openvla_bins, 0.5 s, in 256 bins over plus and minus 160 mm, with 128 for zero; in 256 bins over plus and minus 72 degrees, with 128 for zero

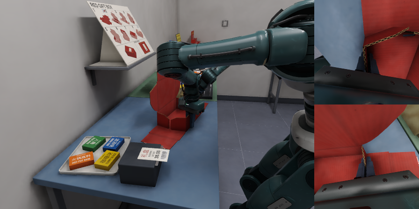R 135 -2 1086, -56 64 53, 37 -37 85, 2. L 151 91 913, 3 92 39, -68 -27 68, 9. Base. Camera 453, -4 -92 -38

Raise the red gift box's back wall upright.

129 142 129 127 139 131 7 128 128 128 128 128 128 17 128 128 128
